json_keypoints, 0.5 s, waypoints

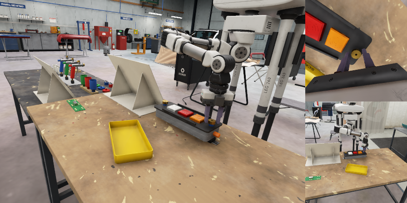R 600 129 94, 0 1 -100, -73 68 0, 36. Base. Camera 1220 461 407, -62 -70 -36, -76 64 6
{"arm": {"points": [600.4, 128.9, 214.0, 620.9, 110.3, 93.9, 579.7, 148.7, 94.1]}, "base": [0.0, 0.0, 0.000]}

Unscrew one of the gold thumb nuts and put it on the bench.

{"arm": {"points": [600.5, 128.4, 214.8, 607.0, 101.4, 94.7, 594.8, 156.4, 94.9]}, "base": [0.2, -0.2, 0.000]}
